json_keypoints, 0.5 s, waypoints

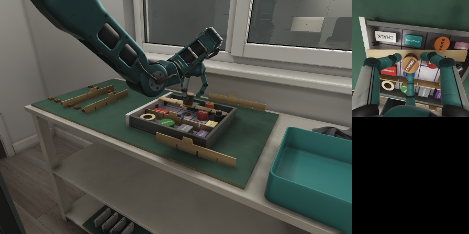R 567 191 106, 5 17 -98, 2 -99 -17, 48, tips 0 -32 152, 30 17 154, -27 15 152. Base. Camera 58 -484 407, 49 75 -43, 84 -55 1
{"arm": {"points": [560.6, 171.0, 224.0, 565.7, 225.0, 111.7, 567.3, 157.9, 100.2], "thumb": [0.0, -31.5, 152.4], "index": [29.9, 17.3, 153.8], "middle": [-26.8, 15.5, 151.7]}, "base": [0.0, 0.0, 0.000]}

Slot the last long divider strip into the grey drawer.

{"arm": {"points": [587.0, 189.8, 237.2, 597.4, 229.9, 119.6, 625.2, 168.5, 120.5], "thumb": [0.0, -32.5, 152.4], "index": [27.8, 16.0, 152.3], "middle": [-27.8, 15.5, 152.7]}}
